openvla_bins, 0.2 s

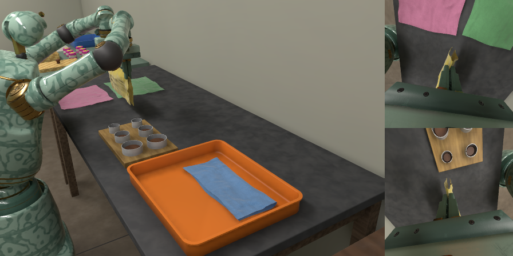R -262 -212 1450, 4 91 42, -87 23 -43, 2. L -376 -298 1648, 2 91 41, 88 -21 43, 2. Base. Camera 606, -4 -91 -41

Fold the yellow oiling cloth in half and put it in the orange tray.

128 128 128 128 128 128 8 128 128 128 128 128 128 8 128 128 128
